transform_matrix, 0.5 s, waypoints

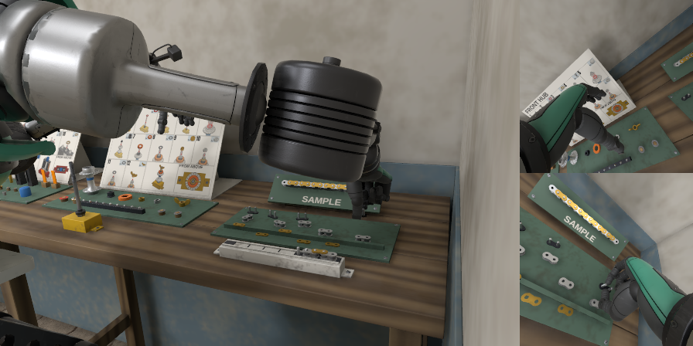R 551 -442 47, 0 -1 -100, 100 -1 0, 2, tips 18 34 107, 18 58 108, 7 43 65, -10 41 57, -22 41 52. L 589 24 223, 0 0 -100, -100 0 0, 96, tips 15 12 123, 21 -106 124, 4 -106 125, -13 -107 122, -28 -104 102. Base. Camera -210 -598 370, 86 43 -28, 43 -90 -6
right matrix: 0.012 1.000 0.002 0.551 1.000 -0.012 -0.007 -0.442 -0.007 0.002 -1.000 0.047; gripper: 0.002; thumb: 0.018 0.034 0.107; index: 0.018 0.058 0.108; middle: 0.007 0.043 0.065; ring: -0.010 0.041 0.057; little: -0.022 0.041 0.052
left matrix: 0.000 -1.000 -0.001 0.589 -1.000 0.000 0.000 0.024 0.000 0.001 -1.000 0.223; gripper: 0.096; thumb: 0.015 0.012 0.123; index: 0.021 -0.106 0.124; middle: 0.004 -0.106 0.125; ring: -0.013 -0.107 0.122; little: -0.028 -0.104 0.102
base: 0.000 0.000 0.000

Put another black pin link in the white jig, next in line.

right matrix: -0.006 1.000 -0.002 0.461 1.000 0.006 -0.004 -0.380 -0.004 -0.002 -1.000 0.047; gripper: 0.001; thumb: 0.018 0.041 0.103; index: 0.019 0.051 0.104; middle: 0.007 0.044 0.063; ring: -0.010 0.043 0.056; little: -0.022 0.042 0.051
left matrix: 0.001 -1.000 -0.001 0.589 -1.000 -0.001 0.000 0.024 0.000 0.001 -1.000 0.223
